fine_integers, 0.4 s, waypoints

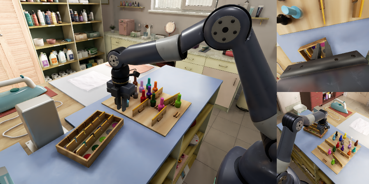R 597 120 92, 0 1 -100, -99 -15 0, 15. Base. Camera 205 499 492, 53 -68 -51, -78 -63 2
59655,11994,9168,-23796,20434,67,1529,0,0,0

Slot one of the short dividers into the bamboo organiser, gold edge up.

58385,-115,7870,-22687,21752,27,1529,-2,20,3
